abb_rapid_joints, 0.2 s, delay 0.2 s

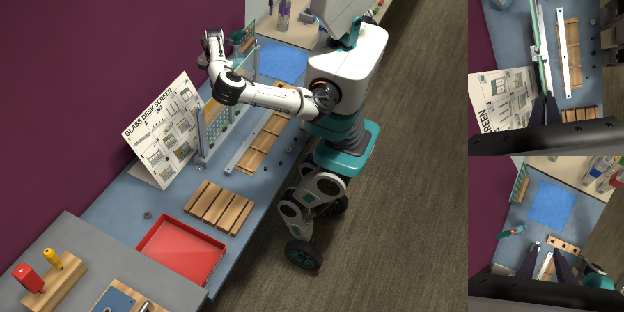R joints 119 53 -93 95 -70 108 -60, 440 -291 1118, 0 0 -100, -97 -25 0, 39. L joints 119 39 -113 99 112 -84 -36, 465 188 1010, 0 0 -100, -100 1 0, 6. Torso joints 354. Base. Camera -197 1227 2108, 31 -56 -77, -87 -48 -1
T_ROB_R: MoveAbsJ [119.3,53.2,-93.2,95.3,-69.8,108.3,-59.7], vmax, fine, tool0;
T_ROB_R: g_MoveTo 38.9;
T_ROB_L: MoveAbsJ [119.1,38.5,-112.5,98.7,111.6,-83.7,-35.9], vmax, fine, tool0;
T_ROB_L: g_MoveTo 5.7;
Set_torso [353.7];
Set_base [0.0,0.0,0.0];

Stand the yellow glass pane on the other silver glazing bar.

T_ROB_L: g_MoveTo 21.7;
Set_base [-0.2,0.0,0.0];
